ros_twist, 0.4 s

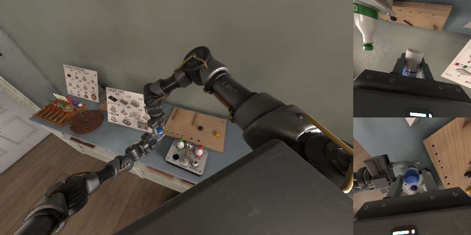R 551 -127 194, 0 0 -100, 42 -91 0, 50. L 556 -137 144, 35 -93 -14, 94 35 1, 34. Base. Camera 120 -35 818, 58 -29 -76, -45 -89 0

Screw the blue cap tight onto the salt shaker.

right_twist: {linear: {x: 0.000, y: 0.001, z: -0.001}, angular: {x: -0.01, y: 0.00, z: 2.01}}
right_gripper: {position: 0.050}
left_twist: {linear: {x: 0.000, y: 0.000, z: 0.000}, angular: {x: 0.00, y: 0.00, z: 0.00}}
left_gripper: {position: 0.000}
cmd_vel: {linear: {x: 0.000, y: 0.000}, angular: {z: 0.000}}
